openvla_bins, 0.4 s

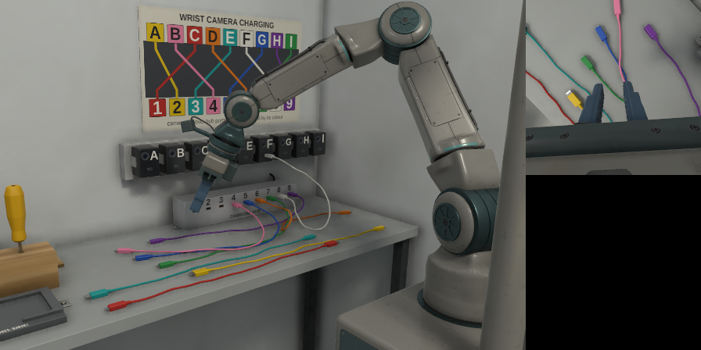R -140 61 1016, -43 88 22, 2 -23 97, 25. Camera 401, 2 -98 -21

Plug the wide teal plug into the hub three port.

86 156 73 129 85 119 57
